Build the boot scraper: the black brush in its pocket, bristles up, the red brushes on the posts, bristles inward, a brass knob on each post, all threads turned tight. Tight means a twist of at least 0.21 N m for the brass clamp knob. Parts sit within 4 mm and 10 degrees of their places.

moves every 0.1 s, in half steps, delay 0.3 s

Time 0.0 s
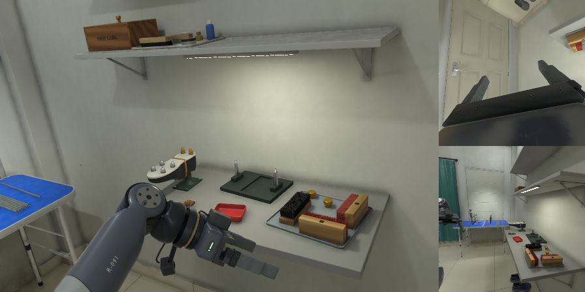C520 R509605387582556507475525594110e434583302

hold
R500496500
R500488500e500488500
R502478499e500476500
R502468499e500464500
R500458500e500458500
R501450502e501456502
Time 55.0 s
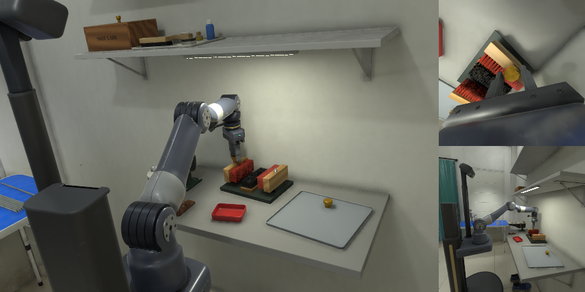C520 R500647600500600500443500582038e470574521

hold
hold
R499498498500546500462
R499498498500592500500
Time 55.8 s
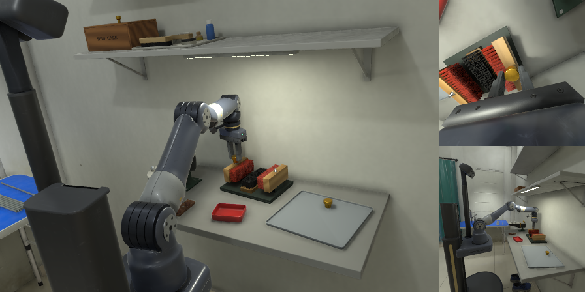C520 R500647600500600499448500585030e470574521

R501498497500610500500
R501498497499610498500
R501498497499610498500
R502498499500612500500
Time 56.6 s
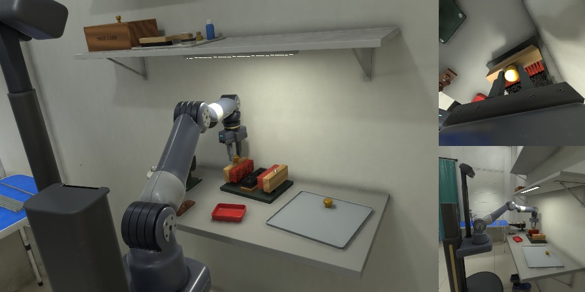C520 R500647600500600499590500544030e470574521

R502498499500608500500
R503498498499610498500
R503498498499610498500
R503498498499612498500
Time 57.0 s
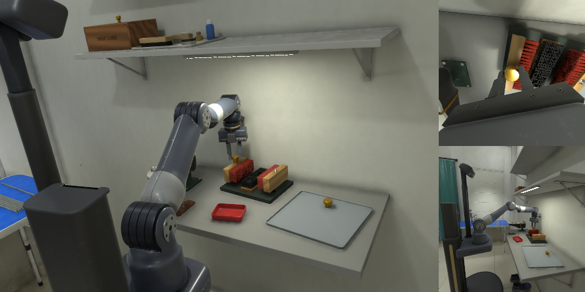C520 R500647600499600499593500462030e470575522

R503498498499612498500
R503498498499612498500
R503498498499610498500
R503498498499610498500
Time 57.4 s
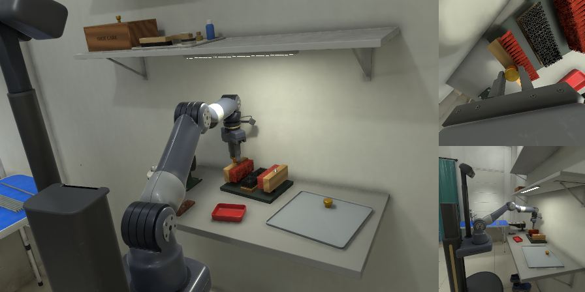C520 R500647600499600499534500406030e470575522

R503498498497610499500
R503498498497610499500
R503498498497610499500
R503498496497610499500
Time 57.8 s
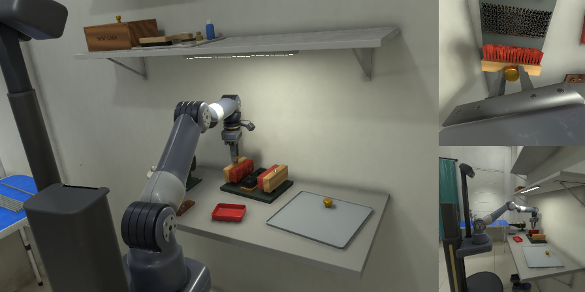C520 R500647600499600500453500412030e470574521

R503498496497612499500
R503498496498604501500
R503498498498564501500
hold
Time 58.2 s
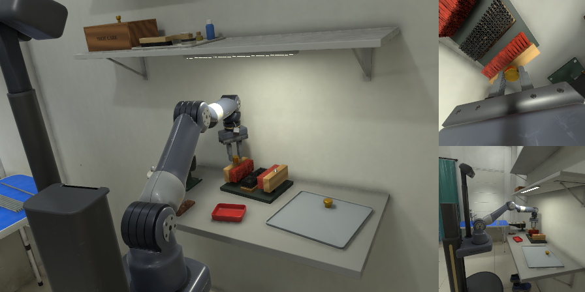C520 R500647600500600500403500476030e470574521

hold
R503498498500500500500
hold
hold
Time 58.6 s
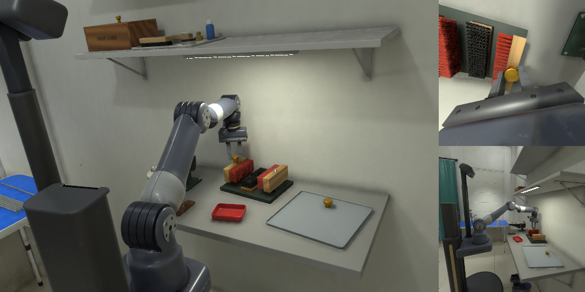C520 R500647600500600499401500515030e470574522

R501498497500500500500
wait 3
R501498497500452500510
R503498498501406502508
R503498498501388502500
R501500497500390500500
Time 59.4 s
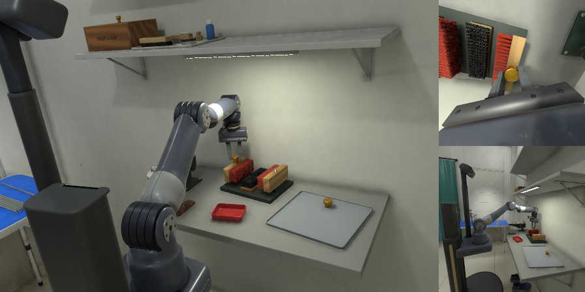C520 R500647600500600499401500511030e470574521

R498498497500390500500
R499498498501388502500
R499498498501390502500
R501498497500390500500
